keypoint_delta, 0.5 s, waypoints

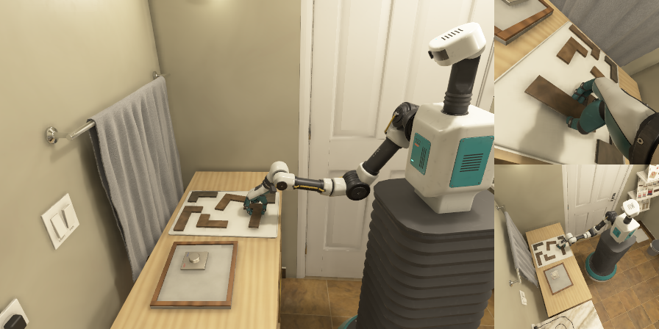R -5 838 1191, 1 100 0, -99 1 16, 37, tips 15 21 124, 24 73 125, 6 73 125, -10 40 62, -21 39 56. Base. Camera 861, -3 45 89, 100 6 0

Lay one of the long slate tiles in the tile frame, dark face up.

R501450477480501487517501508t504537487i498478494m499481493r500500496l500501497
